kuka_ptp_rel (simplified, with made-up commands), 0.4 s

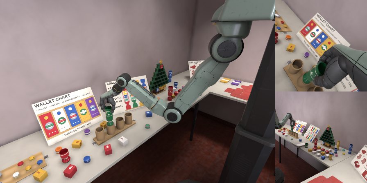R joints -27 21 104 -4 -88 6, 623 281 208, 2 1 -100, 94 34 2, 40, tips 20 25 149, 31 84 150, 8 84 150, -13 52 68. Torso joints 699. Base. Camera -130 704 727, 67 -62 -42, -69 -73 -2

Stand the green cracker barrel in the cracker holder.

PTP_REL {A1 -0.31, A2 -2.56, A3 -3.96, A4 -0.41, A5 6.54, A6 0.66}
GRIP(25.0)
